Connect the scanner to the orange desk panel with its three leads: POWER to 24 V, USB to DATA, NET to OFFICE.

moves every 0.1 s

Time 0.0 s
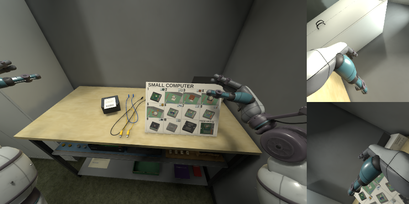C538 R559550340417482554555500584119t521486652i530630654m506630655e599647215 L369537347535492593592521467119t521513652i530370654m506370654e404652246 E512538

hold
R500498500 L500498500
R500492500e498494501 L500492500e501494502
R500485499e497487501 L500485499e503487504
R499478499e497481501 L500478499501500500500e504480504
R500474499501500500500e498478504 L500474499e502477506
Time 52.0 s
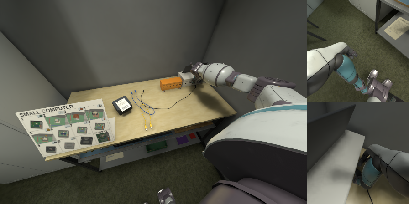C550 R605665454486596524597509521007t524538633i526578635m509554590e625579333 L440711212547588508588453507119t521514652i530370654m506370654e478619105 E469549

R500500499m500500503
R502500492
R504500484
R502500483e514487492
R499501487
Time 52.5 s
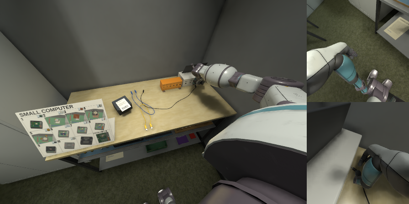C550 R606665450486596524597509521007t524538634i526578635m509554592e629576330 L440711212547588508588453507119t521514652i530370654m506370654e477619105 E469549

R497501493
hold
hold
Rt500502500i500498500
Rt500505500i500495500
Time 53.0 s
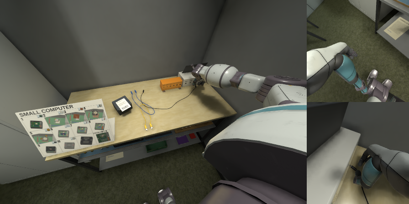C550 R605666448486596524597509521007t524538634i526578635m509554592e630574330 L440711212547588508588453507119t521514652i530370654m506370654e478619105 E469549

hold
Rt500504500i501495500
Rt500503500i501495500
Rt500503500i501495500
Rt500503500i500495500
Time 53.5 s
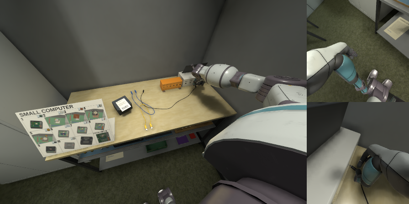C550 R605665448486596524597509521000t524544634i527570636m509554592e630574330 L440711212547588508588453507119t521514652i530370654m506370654e478619105 E469549

Rt500504500i500495500
Rt500504500
Rt500505500
Rt500501499i500498499
Rt501506496i501493496m500500498
Rt501502498i501497498m500499496
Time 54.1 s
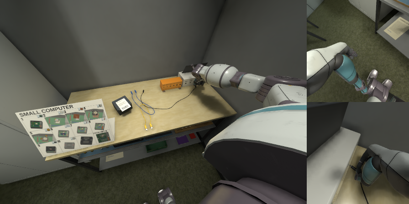C550 R605665448486596524597509521000t524549633i528565635m509554592e630574330 L440711212547588508588453507119t521514652i530370654m506370654e478619105 E469549

Rt500502499
R500500501m500500496
R499500504499500500500t500501499m500500497
R498500504498500500500i500499499m500501497
hold
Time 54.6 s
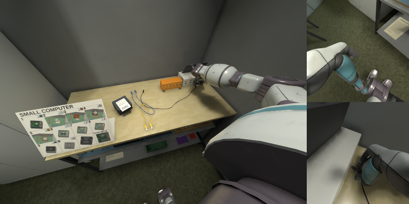C550 R605665449486596523597510521000t524548633i528565635m509554587e629575331 L440711212547588508588453507119t521514652i530370654m506370654e478619105 E469549

R500500501
hold
hold
R502499498504504504500
R503498495508509507500t500497500i499503500m500500502
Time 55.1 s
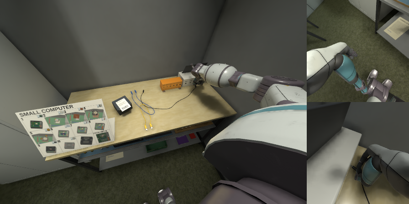C550 R605665449484596524598511519000t524548633i528565635m509554585e629575330 L440711212547588508588453507119t521514652i530370654m506370654e478619105 E469549

R505497493511511509500t500491501i498511501m500499504
R504497494511511509500t500486502i498516501m500500507
R504497495510511509500t500488500i498514500
R503497495510511509500t500493500
R503498494510511509500t500498499
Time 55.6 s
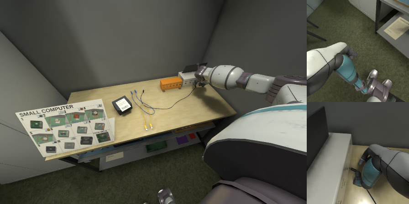C550 R606663447477587545597524503013t524535633i526582635m509554592e636571325 L440711212547588508588453507119t521514652i530370654m506370654e478619105 E469549

R503497494510510509500i500500501
R503498495508509508500i500499500
R503498497506506506500
R501500499503503503500
R500500500
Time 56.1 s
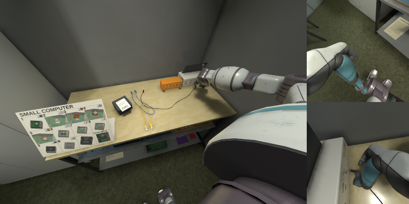C550 R607662446474577558594535495013t524534633i526582635m509554593e640567322 L440711212547588508588453507119t521514652i530370654m506370654e478619105 E469549

hold
R500500500500500500500
hold
hold
R499506503499500493500
R497511506499501486500
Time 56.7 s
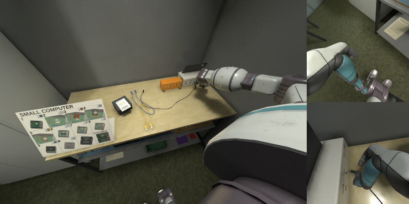C550 R608663446479579558595530494013t524534633i526582635m509554593e639568323 L440711212547588508588453507119t521514652i530370654m506370654e477619105 E469549

R494516509499501481500
R495515510499501481500
R495518510499501482500
R497519510500502484500
R498519509500501490500
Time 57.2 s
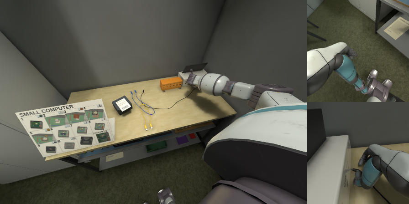C550 R607672451503582556600502492013t524534633i526582635m509554593e626584329 L440711212547588508588453507119t521514652i530370654m506370654e478619105 E469549

R499516508
R500510504
hold
hold
Rt499500501
hold
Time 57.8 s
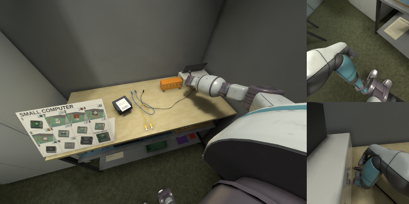C550 R607675453504582557600500492012t525535633i526581635m509554593e623588330 L440711212547588508588453507119t521514652i530370654m506370654e478619105 E469549

R500502500i500501500
R501501500t499499501e500497501
R501501499t499502501i500497500e500496501
Rt499504500i500495500
Rt500505500
Ri501495500
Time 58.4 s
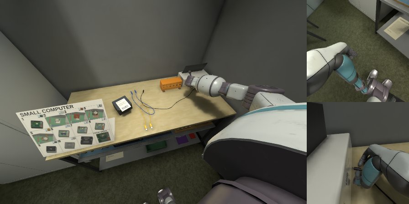C550 R607675453504582557600500492009t525537633i526579635m509554593e623587331 L440711212547588508588453507119t521514652i530370654m506370654e477619105 E469549

Rt499502500i500495500
Ri501495500
Rt499502500i501495500
Rt499503500i501495500
Rt499504500i500495500
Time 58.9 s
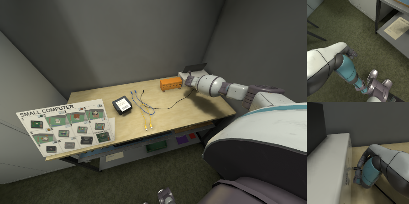C550 R607675452504582557600500492002t525540633i527571635m509554593e623587331 L440711212547588508588453507119t521514652i530370654m506370654e477619105 E469549

Rt499504500i500495500
Rt499500500i500499500
Rt500502498i501498498m500500499
Rt500505498i501496497m500500496
Rt500507497i501494496
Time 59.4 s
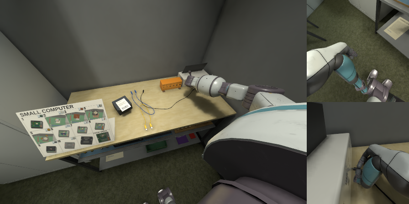C550 R607675452504582557600500492000t525542633i528568635m509554591e623587331 L440711212547588508588453507119t521514652i530370654m506370654e477619105 E469549

Rt500506498i501495497m500500496
Rt500507498i501493497m500500496
R500499500m500500496
R500496499m500500496
R500491499t500505498i501494497m500500496
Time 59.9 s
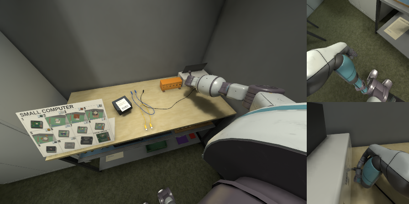C550 R607675452504582557600500492000t524543633i527568636m509554585e623587330 L440711212547588508588453507119t521514652i530370654m506370654e477619105 E469549

R500486498t500503499i501496498m500500496
R501480496t500502499i500497498
R500475495m500501498
R500477496i501497498m500501500
R500488497
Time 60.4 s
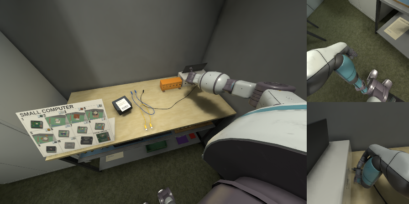C550 R607665451504582557600500492000t524542633i527568635m509555581e627582329 L440711212547588508588453507119t521514652i530370654m506370654e477619105 E469549

R500498499
Rt501503499
R500500501
hold
R500500499t501504498
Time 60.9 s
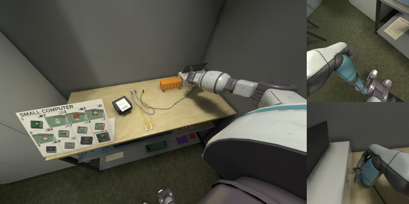C550 R607664450504582557600500492000t524542633i528568635m509555581e628581329 L440711212547588508588453507119t521514652i530370654m506370654e477619105 E469549

R498503495499498501500t501505498i501496498m500500499
R496505491498496503500
R497501491496492505500i501495498m500500498
R500495494496489507500t501505498
R504496497497490506500t501506498i500494497
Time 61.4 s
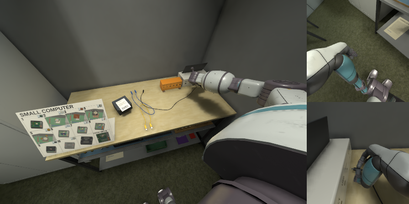C550 R605665447494584553600506502000t525543633i528568636m509555579e633576326 L440711212547588508588453507119t521514652i530370654m506370654e477619105 E469549

R506502498498492504500t501507497i500493496
Rt501506498i501494497
R502501500t501505498i501495497
R500500500
hold
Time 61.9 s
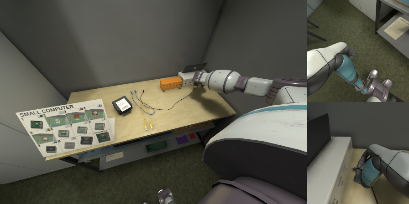C550 R607665446488585551599509509000t525543633i528568636m509555579e636573324 L440711212547588508588453507119t521514652i530370654m506370654e477619105 E469549

hold
hold
R499500508498497500500
R497500514497495500500
R497500513498496500500
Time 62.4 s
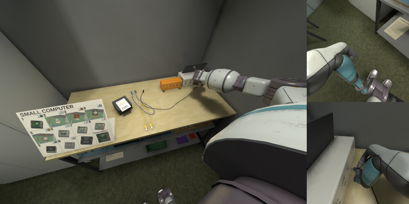C550 R606665450486586548599509513000t525543633i527568636m509555579e634574326 L440711212547588508588453507119t521514652i530370654m506370654e477619105 E469549

Rt501506498i501494497
Rt501505498i501495497
hold
hold
R499501502
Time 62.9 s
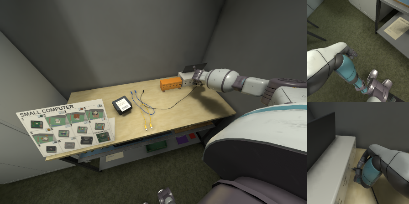C550 R606665451485586548599509513000t525543633i527568636m509555579e634575326 L440711212547588508588453507119t521514652i530370654m506370654e477619105 E469549

R498501504
R498501505
R499500504
hold
hold
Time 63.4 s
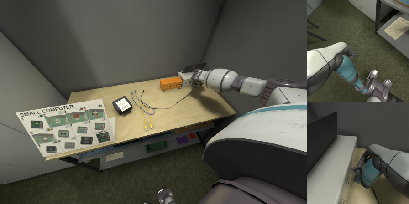C550 R605665452485586548599509513000t525542633i527568636m509555579e632576327 L440711212547588508588453507119t521514652i530370654m506370654e477619105 E469549

hold
R499501503499501500500t501507497i501494496e497500504
R498501504499503500500t502511495i502490494m500500501
R497501504499503500500t502515493i503486492
Rt503518491i504483489m500501500
